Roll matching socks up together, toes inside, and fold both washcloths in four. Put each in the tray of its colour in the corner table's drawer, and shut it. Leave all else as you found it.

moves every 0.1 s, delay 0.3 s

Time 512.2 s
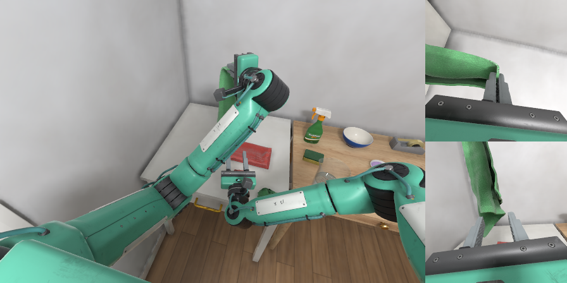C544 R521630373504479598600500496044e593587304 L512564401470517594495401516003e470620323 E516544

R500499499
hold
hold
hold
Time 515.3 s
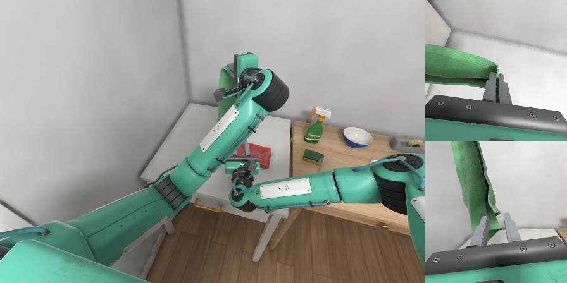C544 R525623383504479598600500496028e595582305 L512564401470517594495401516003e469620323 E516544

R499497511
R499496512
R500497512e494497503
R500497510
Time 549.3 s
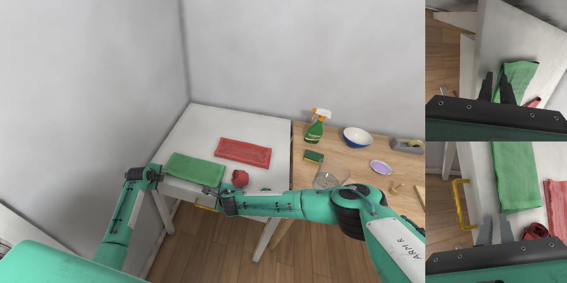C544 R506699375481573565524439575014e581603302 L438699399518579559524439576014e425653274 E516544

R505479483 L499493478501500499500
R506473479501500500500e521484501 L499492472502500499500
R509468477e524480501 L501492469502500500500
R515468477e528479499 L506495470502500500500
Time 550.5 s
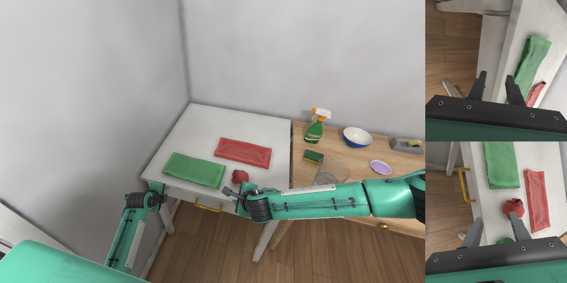C544 R525671356481574565524440576050e609583298 L447699375520574564522433571036e428656248 E516544

R533477488499500500500e530474481 L522508485503500499500
R534477488499500501500e528474479 L525509485
R534478488498500501500 L527510486502500499500
R533481490 L532511489502500499500
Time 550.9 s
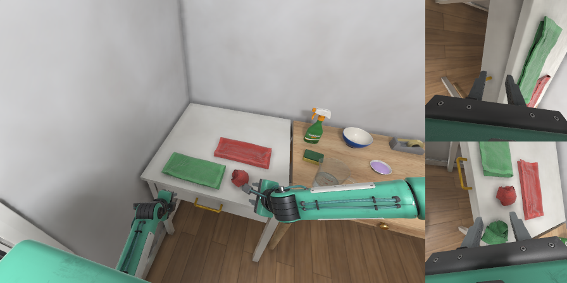C544 R539661351480575563524441577050e623573291 L456703369520572566522431569036e434656241 E516544

R532485492498500500500 L536513491502500500500
R531487494498500500500 L539513494503500500500e527499497
R529488495498500500500e517484478 L538513494e516500501
R524490495498500501500e516491478 L533512495502500499500e508500503
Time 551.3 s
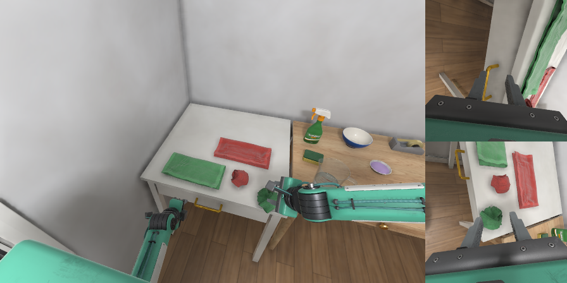C544 R553653347480576562525443578050e634563281 L468708363522570568521428567036e442655235 E516544

R519490496498500501500e513493481 L527509496e505500504
R515493497e509495486 L520507497501500499500e504500504
R510495498e506498491 L514504498e503500504
Re504499495 L507502499
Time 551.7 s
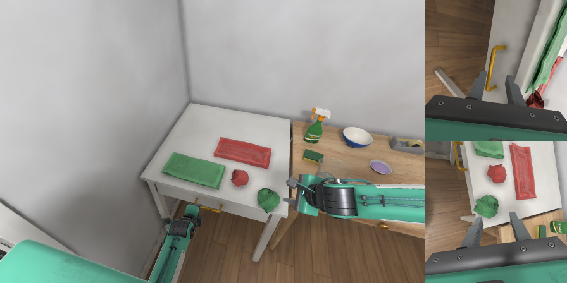C544 R564649344479578559525446580050e642556271 L483713361522568570520426564036e450654234 E516544

R500499499
hold
R499499499
hold
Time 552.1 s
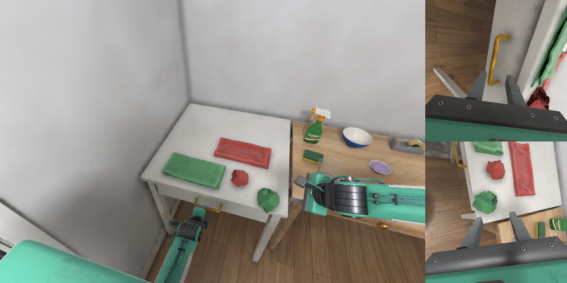C544 R568648344478578559525446581050e645556266 L489716361522567571520426564036e451654235 E516544

L499499499
R498499500 L498500499
R497499500
L498500500
hold
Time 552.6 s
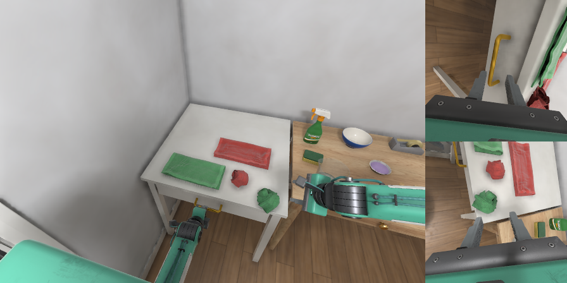C544 R569648344479578559525446580050e645556266 L489716361522567571520426564036e451654236 E516544

L499499499501500500500
L499499499
L499500500500500500493
L500502503
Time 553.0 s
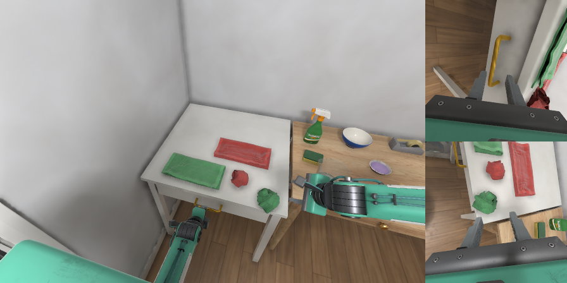C544 R568648344479578559525446580050e645556266 L488716361522567571520426564036e451654236 E516544

L501505505
L502507507
L502509510
L503512512
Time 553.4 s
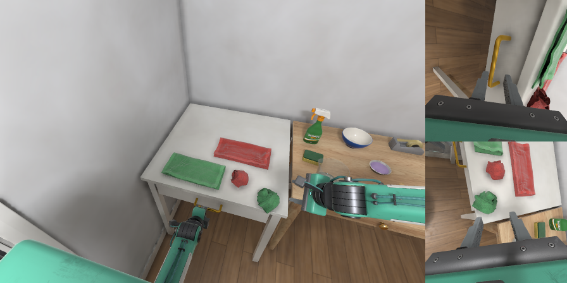C544 R568648344479578559525446580050e645556266 L489717361522567571520426564029e451654236 E516544

L503513513
L504513514
L503512512e502504518
L502510510
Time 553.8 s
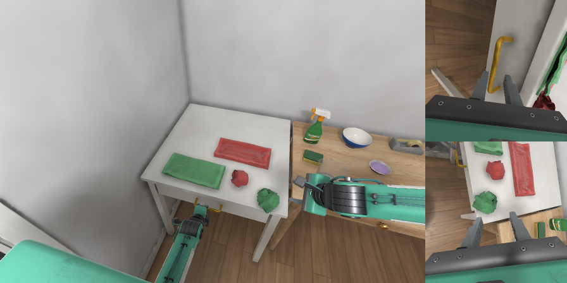C544 R568648344479578559525446580050e645556266 L490722366522567571520425564029e453655241 E516544

L501508508
L501505506
L500503503
hold
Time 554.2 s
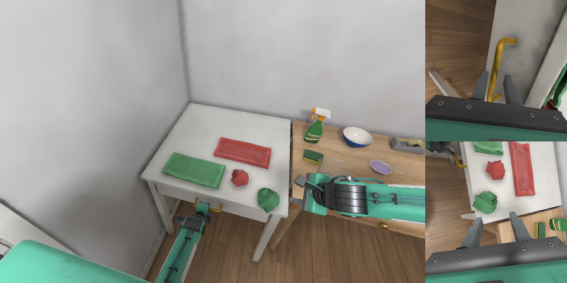C544 R568647344479578559525446581050e645555266 L492726371522567571520426564029e454655248 E516544

hold
hold
L500499500500500500471
hold
hold
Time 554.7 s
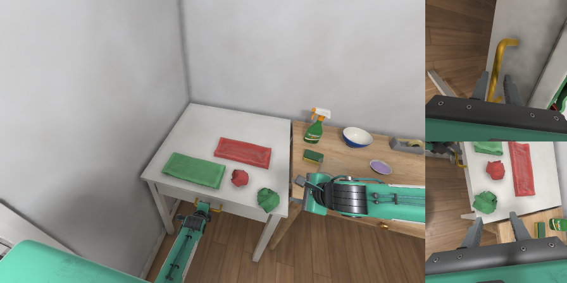C544 R568647344479578559525446580050e645555266 L492728372522567571520426564029e455655251 E516544

hold
hold
hold
hold
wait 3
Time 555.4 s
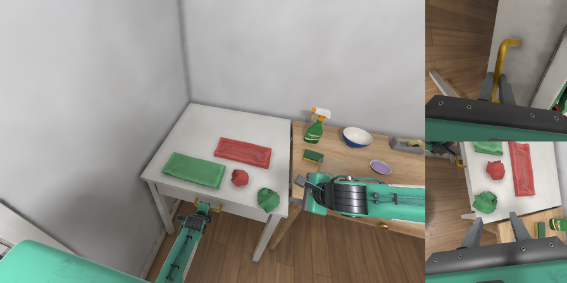C544 R568647344479578559525446580050e645555266 L492728372522567571520426564012e455655251 E516544

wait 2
L499497501
L499497499
L498497496
L497497492
L495497486
L494497480
L492497476
L492497474
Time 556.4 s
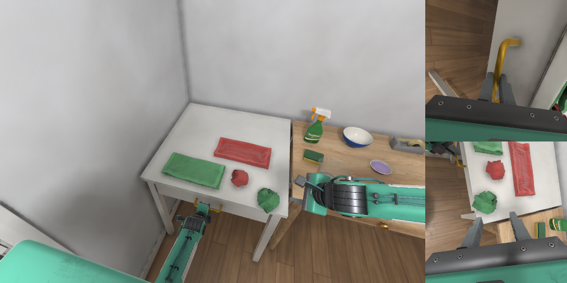C544 R568647343479578559525447581050e644555265 L491728371522567571520425564012e454655249 E516544

L491497473
L491497473
L491498473
L491498473
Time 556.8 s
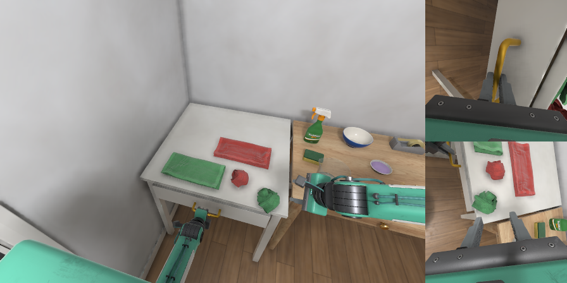C544 R568647343479578559525446581050e645555265 L489728364522567571520425563012e453655243 E516544

L491498473
L491498473
L491498473
L491498473
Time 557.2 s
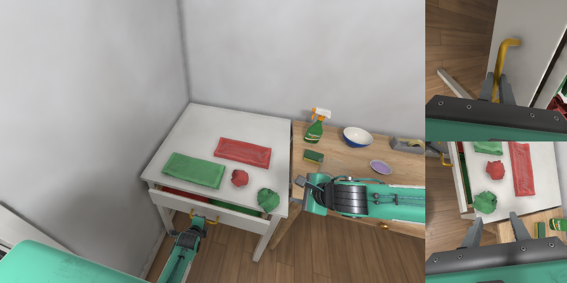C544 R568647343479578559525446581050e645555265 L487728355522566571520425563012e450654235 E516544

L491498473
L491498473
L491499472
L491499472
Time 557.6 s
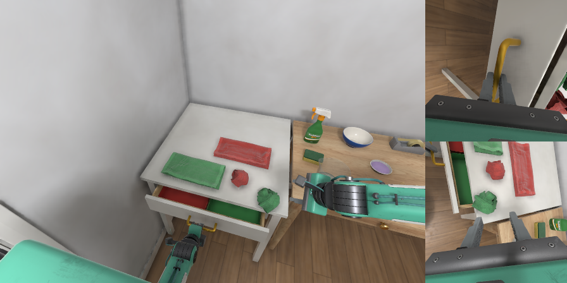C544 R568647343479578559525446581050e645555265 L484728347522566571520425563012e448653227 E516544

L491499472
L491499472
L491499472
L491499472
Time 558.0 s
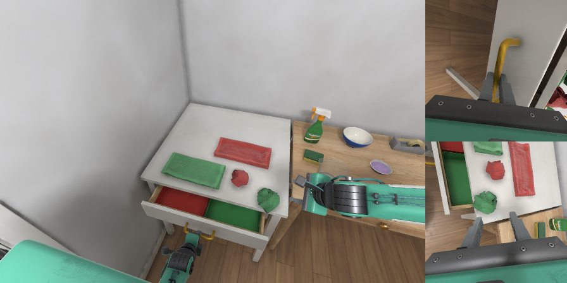C544 R568647343479578559525446581050e645555265 L482728339522566571520425563012e446651220 E516544

L491499472
L491500472
L491500473e491492482
L492500475
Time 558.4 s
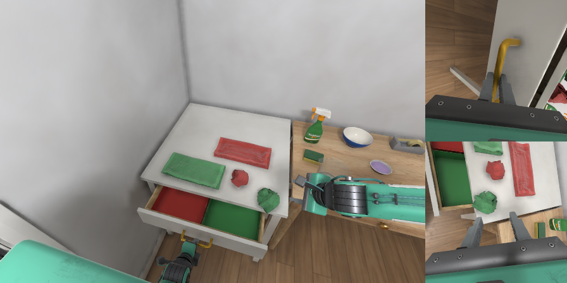C544 R568647344479578559525446581050e645555265 L479728330522566572520425563012e444648213 E516544

L492500477
L493500479
L494500482
L495500485
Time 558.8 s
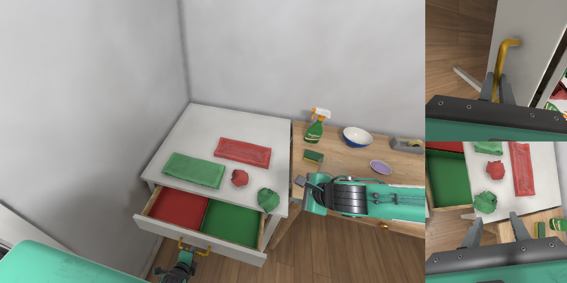C544 R568647344479578559525446581050e645555266 L477728323522566572520425563012e441645207 E516544

L495500487
hold
hold
hold
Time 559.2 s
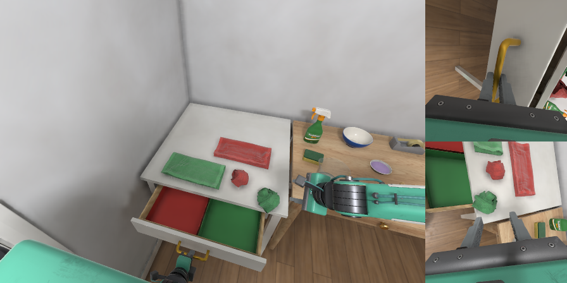C544 R568647344479578559525446581050e645555266 L476728320523566572520425563012e440644204 E516544

L496500490
L496500488
L495500486
L495500485
L495500485
L495500486
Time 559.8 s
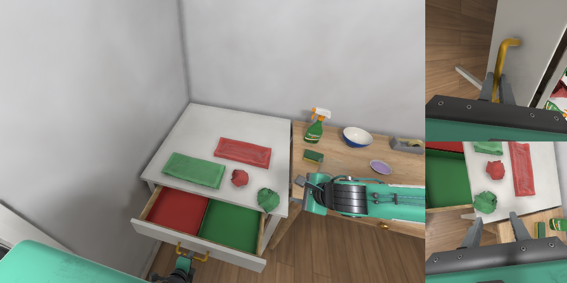C544 R568647344479578559525446581050e645555266 L475728319523566572520425563012e440643203 E516544

L495500486
L495500485
L495500485
L495500485
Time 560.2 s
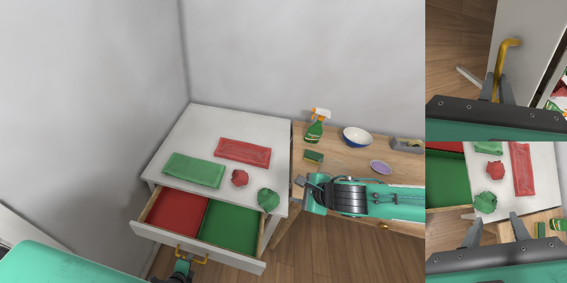C544 R568647344479578559525446581050e645555266 L475728316523566572520425563012e439642201 E516544

L495500486
L495500485
L495500485
L495500485
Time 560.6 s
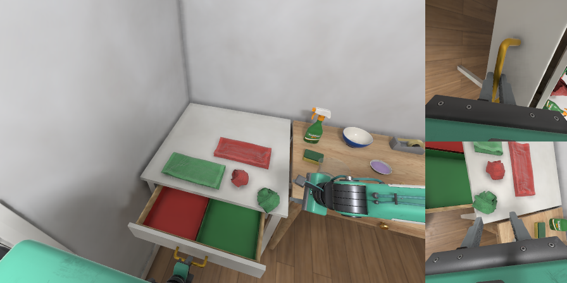C544 R568647344479578559525446581050e645555266 L474728314523566572520425563012e439641200 E516544

L495500486
L495500486
L495500485
L495500485
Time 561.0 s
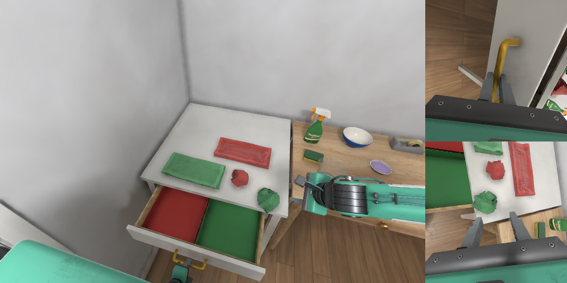C544 R568647344479578559525446581050e645555266 L473728311523566572520425563012e438640198 E516544

L495500485
L495500485
L495500485
L495500485
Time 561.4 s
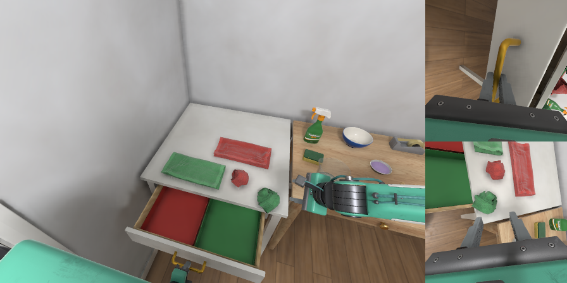C544 R568647344479578559525446581050e645555266 L472728309523566572520425563012e437639196 E516544

L495500485
L495500485
L495500485
L495500485
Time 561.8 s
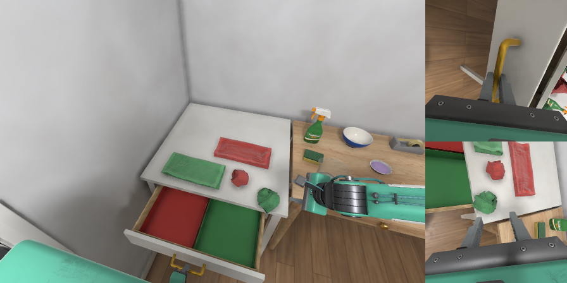C544 R568647344479578559525446581050e645555266 L472728307523566572520425563012e437638195 E516544

L495500485
L495500486
L495500485
L495500485
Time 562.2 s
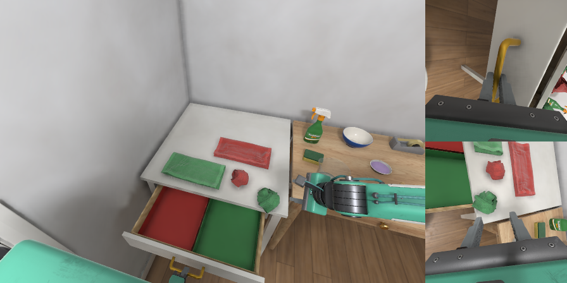C544 R568647344479578559525446581050e645555266 L471728304523566572520425563012e436637193 E516544

L495500485
L495500485
L495500485
L495500485
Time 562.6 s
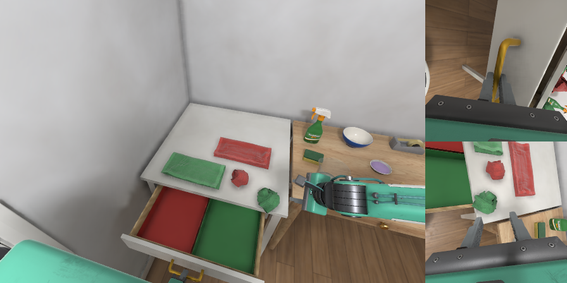C544 R568647344479578559525446581050e645555266 L470728302523566572520425563012e436636192 E516544

L495500485
L495500485
L495500485
L495500485
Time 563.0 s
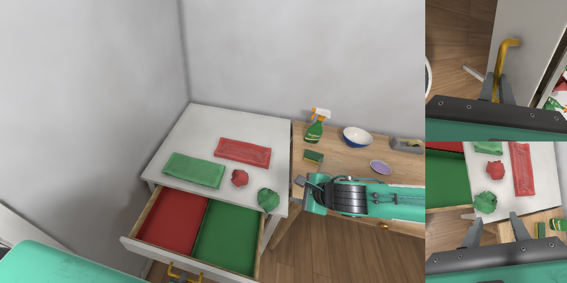C544 R568647344479578559525446581050e645555266 L469728300523566572520425563012e435634190 E516544

L496499485
L496499485499499500500
L496499486
L496499485
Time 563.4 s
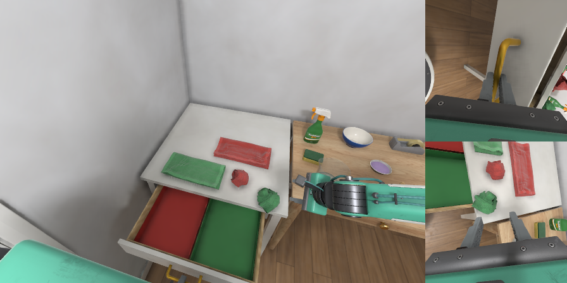C544 R568647344479578559525446581050e645555266 L469728297523566572520425563012e435633189 E516544

L495499485
L495499485
L496499485
L496499485
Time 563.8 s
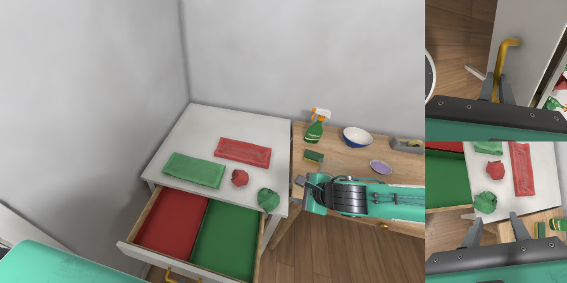C544 R568647344479578559525446581050e645555266 L468728295522566572520425563012e435632187 E516544

L496499485
L496499485
L496499486
L496499487
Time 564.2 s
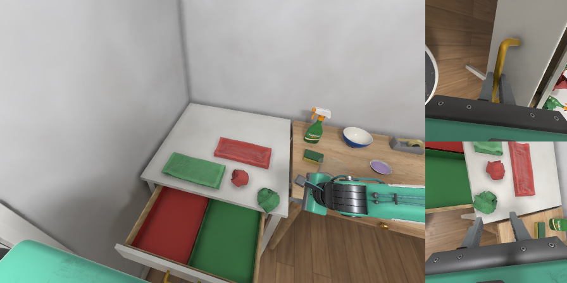C544 R568647344479578559525446581050e645555266 L467728292522566572520425562012e434631186 E516544

hold
hold
hold
L499499499500500500500
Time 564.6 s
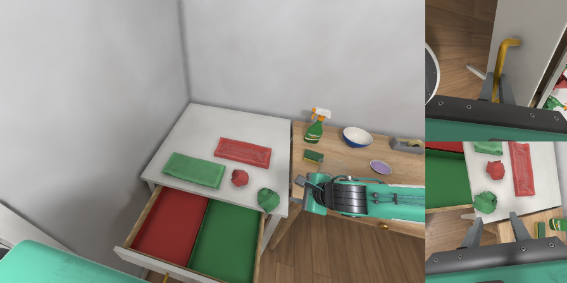C544 R568647344479578559525446581050e645555266 L467728290522566572520425562012e434630185 E516544

hold
hold
hold
L499500500
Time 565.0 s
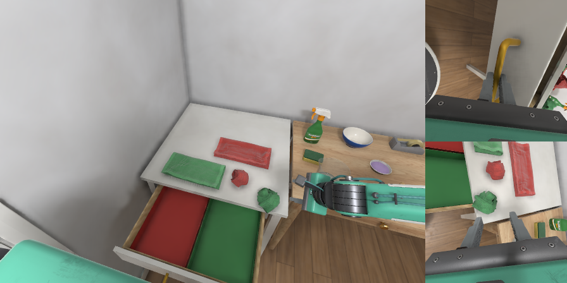C544 R568647344479578559525446580050e645555266 L467728291522566572520425562012e434630185 E516544

hold
hold
hold
L499500500500500500517
hold
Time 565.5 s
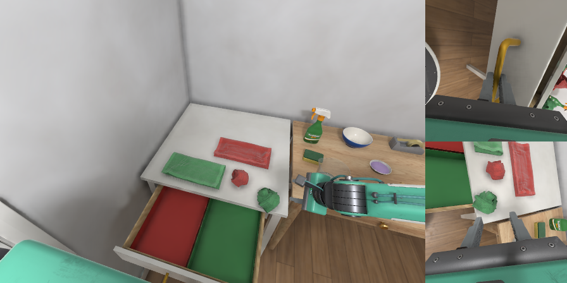C544 R568647344479578559525446580050e645555267 L467728291522566572520425562012e434630186 E516544

hold
hold
hold
hold
L499498498
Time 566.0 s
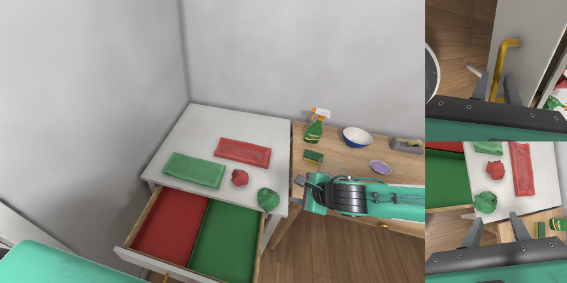C544 R568647344479578559525446580050e645555267 L467728291522566572521425562029e434630186 E516544

L498494492498499499500
L496488485
L495481483498500500500
L494474485497500501500
L495465489496500501500
L497459493495500501500
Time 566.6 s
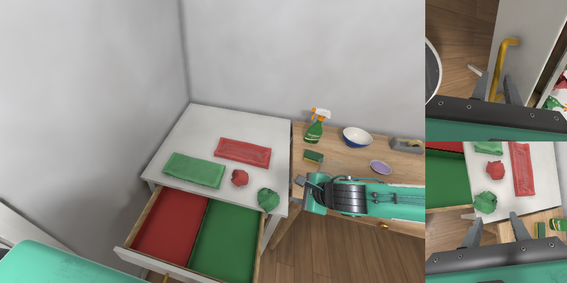C544 R568647344479578559525446580050e645555267 L466725288522567571519426564029e433627183 E516544

L499457502495500501500
L501460509495500501500
L501475508
L500490503
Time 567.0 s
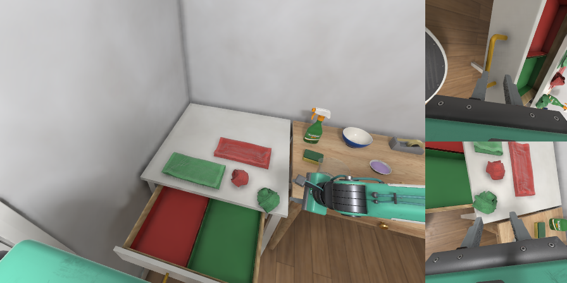C544 R568647344479578559525446580050e645555267 L464711283521571567521430568029e432618175 E516544

hold
hold
hold
hold
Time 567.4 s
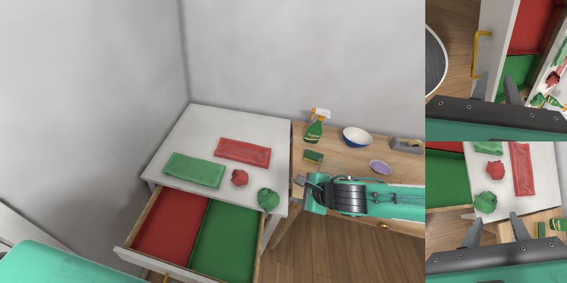C544 R568647344479578559525446580050e645555267 L465700286520575563522434572029e433615172 E516544

L500500500
L500501500
hold
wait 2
L504490518499500500529e505512509
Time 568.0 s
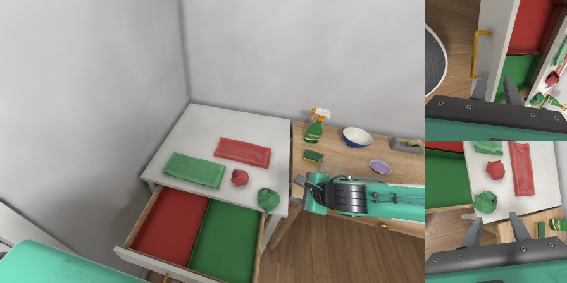C544 R568647344479578559525446580050e645555267 L465701286520575564522433571029e433615172 E516544

L510482537499500501500e512524519
L513481545499500501500e508533527
L513486543498500501500e502535532
L512489543498500501500e496537538
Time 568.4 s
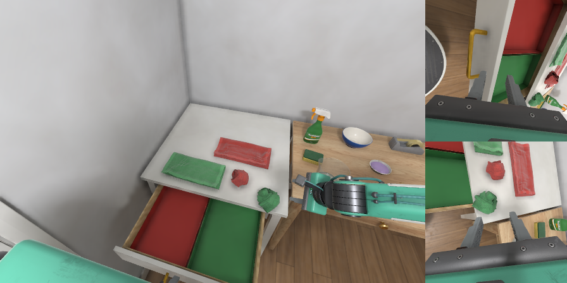C544 R568647345479578559525446580050e645555267 L467698291520575563522434572048e434617174 E516544

L512490542498500500500e495536542
L512490542498501500500e502533543
L512490543498501501500e511530544
L512490543498502502500e512528547
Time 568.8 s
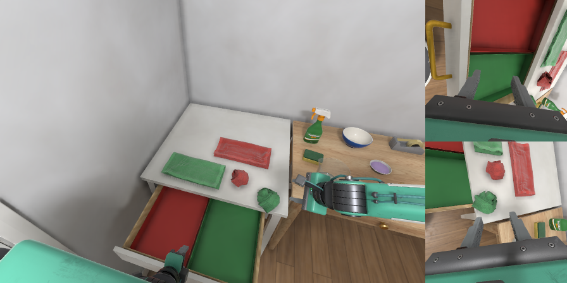C544 R568647344479578559525446580050e645555267 L473693310519577561523436574058e436631187 E516544

L511490543497504502500e509527551
L508490542495507503500e503525557
L506490542494509505500e499523562
L505490542494511506500
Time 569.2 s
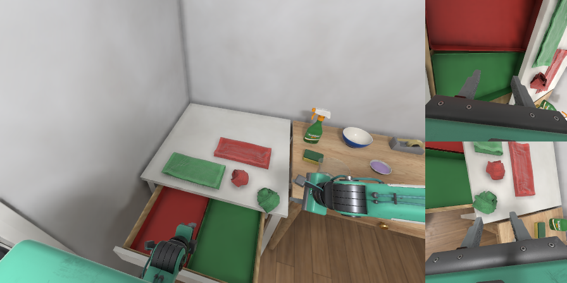C544 R568647344479578559525446580050e645555267 L479689328518579558525439575058e439644205 E516544

L504490541493513506500
L503490540492514507500
L502490540493514507500
L502491539493514507500
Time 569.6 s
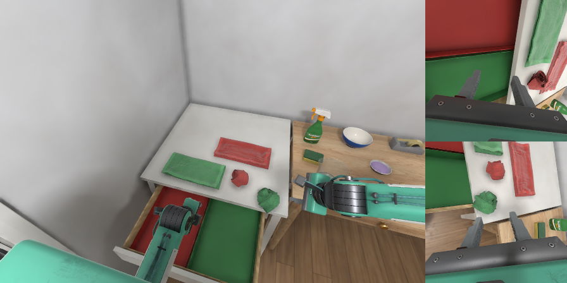C544 R568647344479578559525446580050e645555266 L482685346519585548540448576058e440654231 E516544

L501491537493514507500
L500492534494514506500e495493558
L499494530495514506500
L497496525496515505500
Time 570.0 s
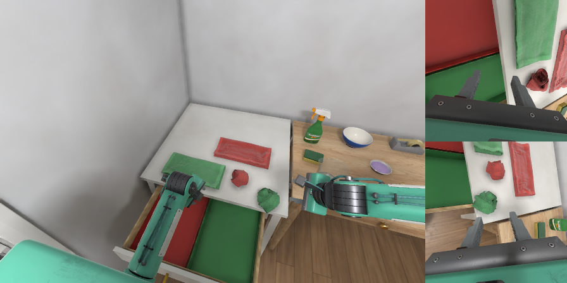C544 R568647344479578559525446580050e645555266 L484681363518592534560462570058e439656259 E516544

L497497522497516505500
L496499519498516505500
L495499518498516504500
L495499517498516504500
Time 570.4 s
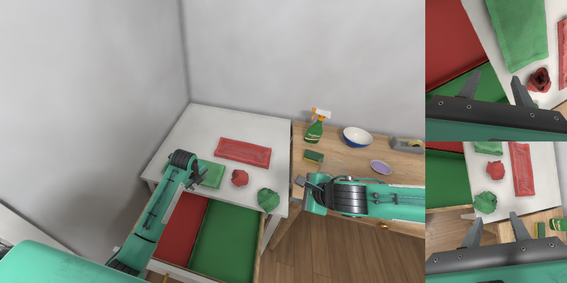C544 R568647344479578559525446580050e645555266 L483679376517596524577473558058e438653280 E516544

L495499517498516504500
L496500517498516504500
L495499518498516504500
L495499517498516504500
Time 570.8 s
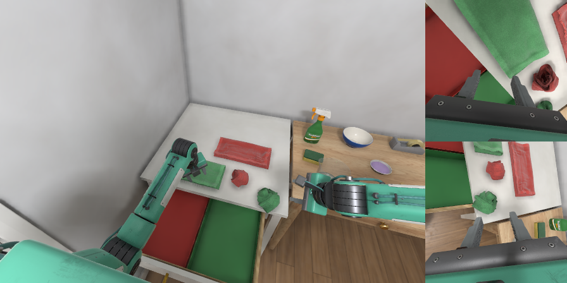C544 R568647344479578559525446580050e645555266 L482679384515598517590480538058e435648292 E516544

L495499517498516504500
L495499517498516504500
L495499518498516504500
L495499518498516505500
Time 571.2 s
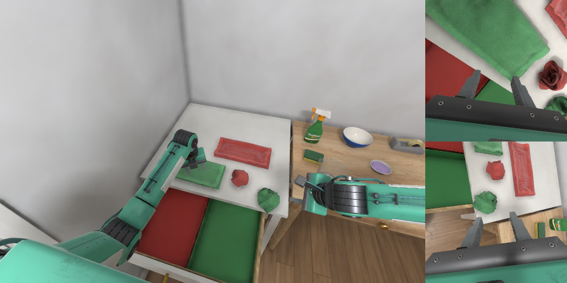C544 R568647344479578559525446580050e645555266 L480679392512599510598487516058e433643303 E516544

L495499518498515505500
L495500518498516504500
L495502519498516504500
L494506519499513504500
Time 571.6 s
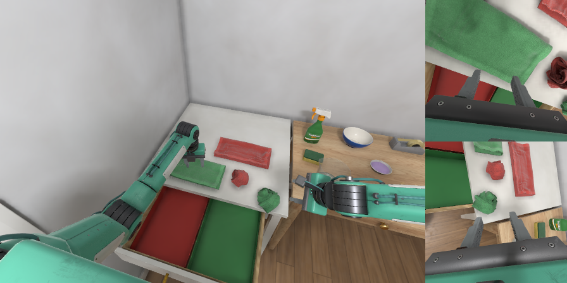C544 R568647343479578559525446580050e645555266 L479680400507600504600494493058e433636313 E516544

L495510517499511503500
L495512514499508502500
L496510510500504501500
L498505504
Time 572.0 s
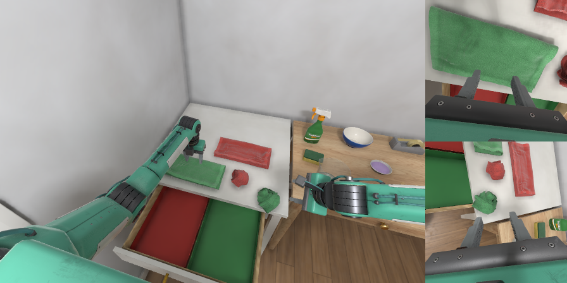C544 R568647343479578559525446580050e645555265 L477682408501600501596499472058e436628322 E516544

hold
L499499499
hold
L499500499
